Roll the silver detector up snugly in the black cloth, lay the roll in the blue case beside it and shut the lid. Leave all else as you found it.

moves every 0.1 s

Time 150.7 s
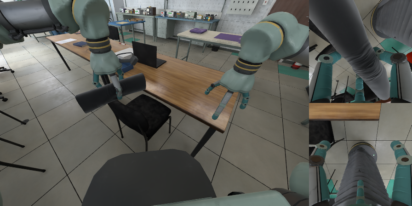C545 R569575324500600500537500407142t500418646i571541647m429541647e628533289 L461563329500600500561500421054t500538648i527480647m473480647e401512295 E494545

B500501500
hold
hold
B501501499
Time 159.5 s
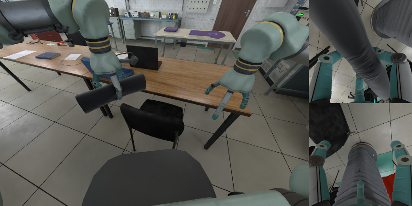C545 R569575324500600500537500407142t500418646i571541647m429541647e627533290 L461563329500600500561500421054t500538648i527480647m473480647e400512295 E494545

B504519491
B505518491
B505518491
B505518491
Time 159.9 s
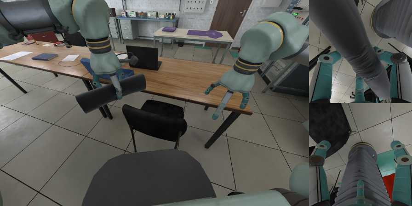C545 R569575324500600500537500407142t500418646i571541647m429541647e628533290 L461563329500600500561500421054t500538648i527480647m473480647e400512295 E494545

B504519491
B504519491
B505519491
B505518491
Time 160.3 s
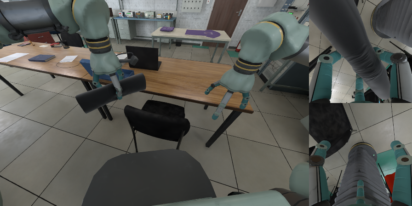C545 R569575324500600500537500407142t500418646i571541647m429541647e627533289 L461563329500600500561500421054t500538648i527480647m473480647e400512295 E494545

B505519491
B504519491
B505519491
B505518491
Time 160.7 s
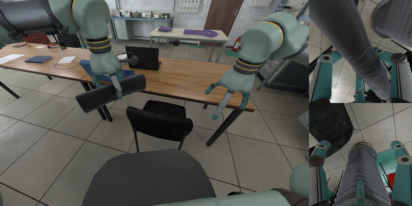C545 R569575324500600500537500407142t500418646i571541647m429541647e627533289 L461563329500600500561500421054t500538648i527480647m473480647e400512295 E494545

B505519491
B504519491
B505519491
B505518491
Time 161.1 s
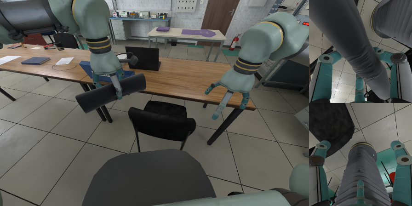C545 R569575324500600500537500407142t500418646i571541647m429541647e627533289 L461563329500600500561500421054t500538648i527480647m473480647e400512295 E494545

B505518491
B504519491
B505519491
B505519491
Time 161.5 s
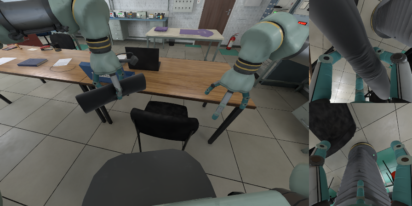C545 R568575324500600500537500407142t500418646i571541647m429541647e627533289 L461563329500600500561500421054t500538648i527480647m473480647e400512295 E494545

B505518491
B504518491
B504518491
B505519491
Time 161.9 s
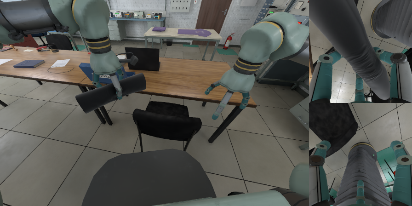C545 R569575324500600500537500407142t500418646i571541647m429541647e627533289 L461563329500600500561500421054t500538648i527480647m473480647e400512295 E494545

B505519491
B505518491
B504518491
B504518491
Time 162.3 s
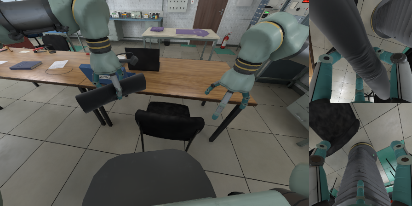C545 R569575324500600500537500407142t500418646i571541647m429541647e628533289 L461563329500600500561500421054t500538648i527480647m473480647e401512295 E494545

B504518491
B505518491
B505518492
B505518492
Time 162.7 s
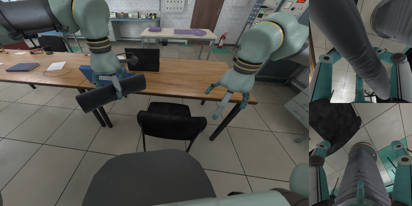C545 R569575324500600500537500407142t500418646i571541647m429541647e627533290 L461563329500600500561500421054t500538648i527480647m473480647e400512295 E494545

B504518491
B504518491
B504518491
B505517492
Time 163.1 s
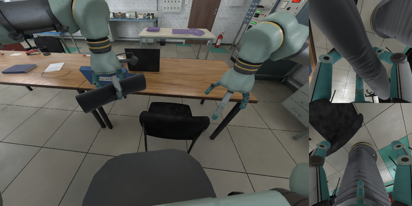C545 R569575324500600500537500407142t500418646i571541647m429541647e627533289 L461563329500600500561500421054t500538648i527480647m473480647e400512295 E494545

B505517492
B505517492
B504517491
B504517491
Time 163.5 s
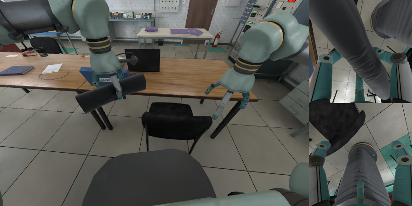C545 R569575324500600500537500407142t500418646i571541647m429541647e627533289 L461563329500600500561500421054t500538648i527480647m473480647e400512295 E494545

B504517492
B504517492
B504517492
B504517492
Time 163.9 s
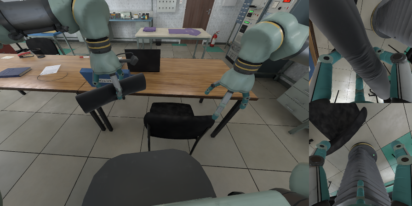C545 R569575324500600500537500407142t500418646i571541647m429541647e627533289 L461563329500600500561500421054t500538648i527480647m473480647e400512295 E494545

B504516492
B504516492
B504516492
B504516492
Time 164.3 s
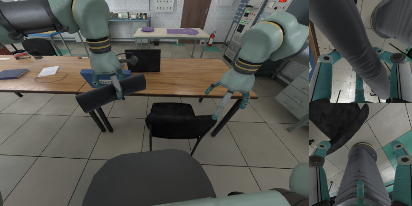C545 R568575324500600500537500407142t500418646i571541647m429541647e627533289 L461563329500600500561500421054t500538648i527480647m473480647e400512295 E494545

B504516493
B504516493
B504516493
B504515492
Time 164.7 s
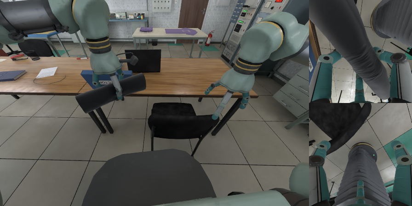C545 R569575324500600500537500407142t500418646i571541647m429541647e627533289 L461563329500600500561500421054t500538648i527480647m473480647e400512295 E494545

B504515492
B504515493
B504515493
B504514493
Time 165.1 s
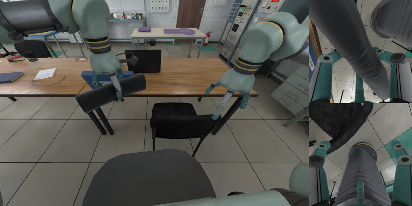C545 R568575324500600500537500407142t500418646i571541647m429541647e627533289 L461563329500600500561500421054t500538648i527480647m473480647e400512295 E494545

B503514493
B503514493
B503515493
B504514493
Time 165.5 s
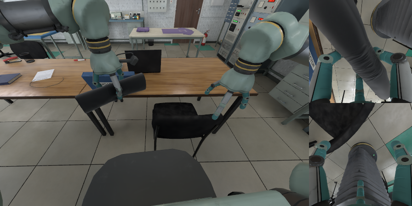C545 R569575324500600500537500407142t500418646i571541647m429541647e627533289 L461563329500600500561500421054t500538648i527480647m473480647e400512295 E494545

B504514494
B504513494
B503513493
B503513493
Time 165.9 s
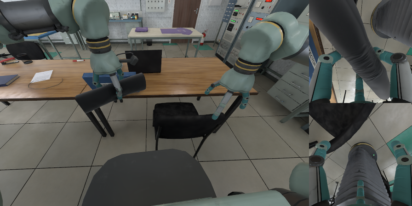C545 R569575324500600500537500407142t500418646i571541647m429541647e628533289 L461563329500600500561500421054t500538648i527480647m473480647e401512295 E494545

B503513494
B503513494
B503513494
B503512494
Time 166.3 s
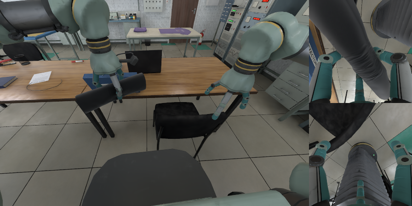C545 R569575324500600500537500407142t500418646i571541647m429541647e627533289 L461563329500600500561500421054t500538648i527480647m473480647e400512295 E494545

B503512494
B503512494
B503512494
B503511495
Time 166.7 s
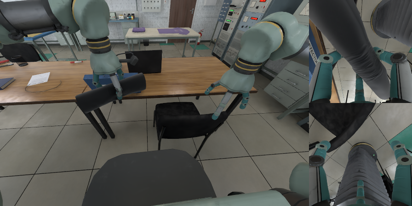C545 R569575324500600500537500407142t500418646i571541647m429541647e627533289 L461563329500600500561500421054t500538648i527480647m473480647e400512295 E494545

B503511495
B503511495
B503511495
B502510495
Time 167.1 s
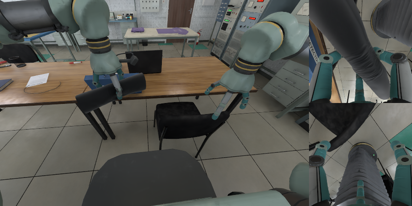C545 R569575324500600500537500407142t500418646i571541647m429541647e627533289 L461563329500600500561500421054t500538648i527480647m473480647e400512295 E494545

B502510495
B502510495
B503510495
B503509495
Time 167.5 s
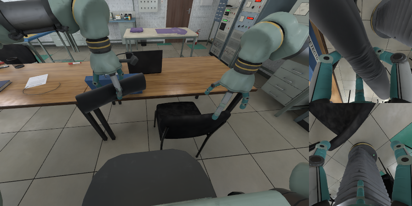C545 R569575324500600500537500407142t500418646i571541647m429541647e627533290 L461563329500600500561500421054t500538648i527480647m473480647e400512295 E494545

B502509496
B502509496
B502509496
B502508496
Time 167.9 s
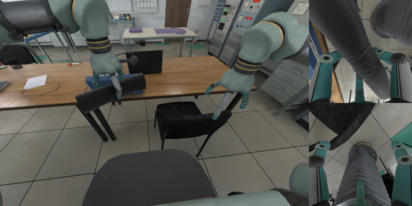C545 R569575324500600500537500407142t500418646i571541647m429541647e627533289 L461563329500600500561500421054t500538648i527480647m473480647e400512295 E494545

B502508496
B502508496
B502508496
B502507496
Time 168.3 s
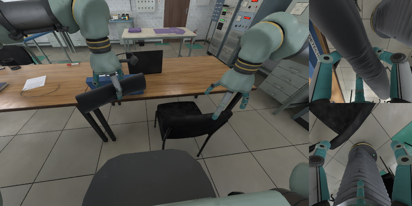C545 R569575324500600500537500407142t500418646i571541647m429541647e627533289 L461563329500600500561500421054t500538648i527480647m473480647e400512295 E494545

B502507497
B502507497
B501507497
B501506497
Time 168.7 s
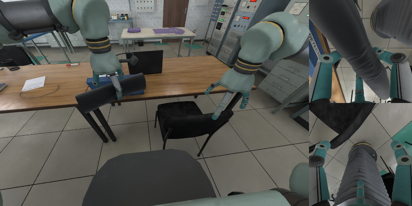C545 R569575324500600500537500407142t500418646i571541647m429541647e627533289 L461563329500600500561500421054t500538648i527480647m473480647e400512295 E494545

B501506497
B502506497
B502506497
B501505498
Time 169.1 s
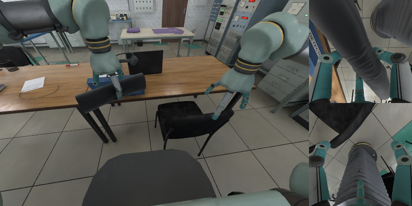C545 R569575324500600500537500407142t500418646i571541647m429541647e627533290 L461563329500600500561500421054t500538648i527480647m473480647e400512295 E494545

B501504498
B501504498
B501504497
B501504498
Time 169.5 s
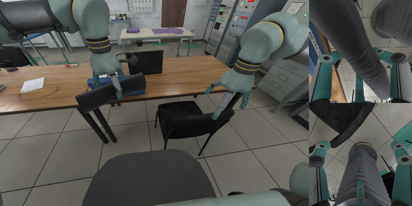C545 R568575324500600500537500407142t500418646i571541647m429541647e627533289 L461563329500600500561500421054t500538648i527480647m473480647e400512295 E494545

B501504498
B501504499
B501504498
hold
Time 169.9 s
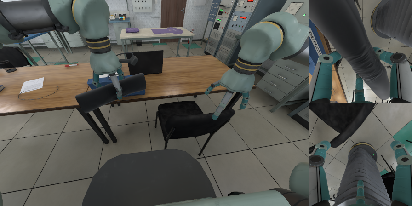C545 R569575324500600500537500407142t500418646i571541647m429541647e627533289 L461563329500600500561500421054t500538648i527480647m473480647e400512295 E494545

B501502498
B500502499
B500503499
hold
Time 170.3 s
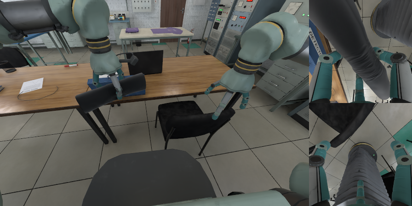C545 R568575323500600500537500407142t500418646i571541647m429541647e627533289 L461563329500600500561500421054t500538648i527480647m473480647e400512295 E494545

B501502499
hold
hold
hold
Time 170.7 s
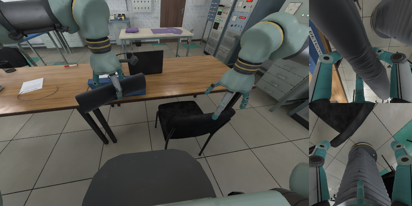C545 R569575324500600500537500407142t500418646i571541647m429541647e628533289 L461563329500600500561500421054t500538648i527480647m473480647e400512295 E494545

hold
B500501499
B501502498
B501503496
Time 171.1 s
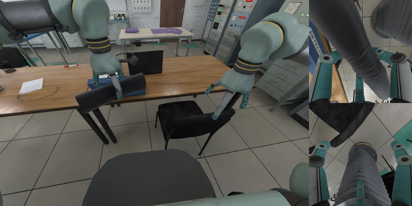C545 R568575324500600500537500407142t500418646i571541647m429541647e627533290 L461563329500600500561500421054t500538648i527480647m473480647e400512295 E494545

B502504495
B503505493
B504507491
B504508489
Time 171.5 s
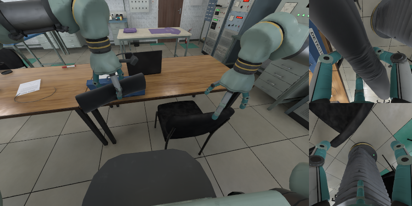C545 R568575324500600500537500407142t500418646i571541647m429541647e627533289 L461563329500600500561500421054t500538648i527480647m473480647e400512296 E494545

B504509488
B505509488
B505509488
B505509487
